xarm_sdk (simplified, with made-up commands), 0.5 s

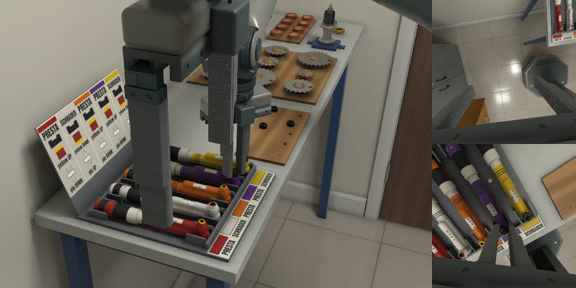R 495 14 909, 0 0 -100, -64 -77 0, 19. L 360 500 1252, 0 0 -100, 0 -100 0, 128. Base. Camera 180 886 1542, 32 -79 -53, -92 -38 1
right.set_servo_cartesian([495.4, 13.6, 908.7, -179.9, 0.1, -40.1])
right.set_gripper_position(126)
left.set_servo_cartesian([360.0, 499.8, 1252.0, 179.9, 0.1, 0.0])
left.set_gripper_position(850)
base.move(0.0, 0.0, 0.0)

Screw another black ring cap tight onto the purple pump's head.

right.set_servo_cartesian([495.6, 13.2, 907.7, -179.9, 0.0, -109.7])
right.set_gripper_position(94)
left.set_servo_cartesian([359.8, 499.8, 1252.2, 180.0, 0.1, 0.0])
base.move(0.0, 0.1, 0.0)
